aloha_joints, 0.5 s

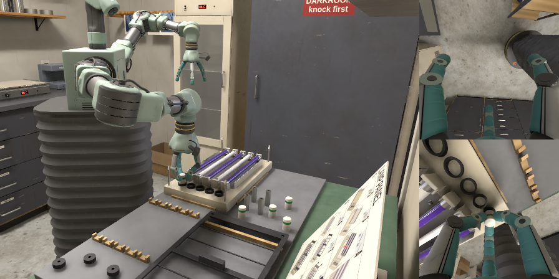R joints 85 72 -98 132 -127 98 39, 330 -327 925, -4 2 -100, -99 15 4, 14, tips 0 -14 146, 14 8 146, -13 8 146. L joints -21 126 25 112 -87 93 -85, 392 377 1141, 0 0 -100, 0 -100 0, 142, tips 0 82 147, 71 -41 147, -71 -41 147. Torso joints 398. Base. Camera 309 -1301 1359, 10 95 -30, 99 -10 2
[-0.362, 2.198, 0.430, 1.958, -1.510, 1.619, -1.478, 1.00, 0.000, 0.082, 0.147, 0.071, -0.041, 0.147, -0.071, -0.041, 0.147, 1.486, 1.265, -1.710, 2.312, -2.222, 1.719, 0.676, 0.10, 0.000, -0.014, 0.146, 0.014, 0.008, 0.146, -0.013, 0.008, 0.146, 0.398, 0.000, 0.000, 0.000]

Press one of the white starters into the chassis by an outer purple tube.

[-0.369, 2.202, 0.433, 1.951, -1.507, 1.617, -1.480, 1.00, 0.000, 0.082, 0.147, 0.071, -0.041, 0.147, -0.071, -0.041, 0.147, 1.471, 1.262, -1.714, 2.303, -2.227, 1.705, 0.679, 0.10, 0.000, 0.010, 0.131, -0.015, -0.009, 0.124, 0.015, -0.009, 0.124, 0.398, 0.000, 0.000, 0.000]
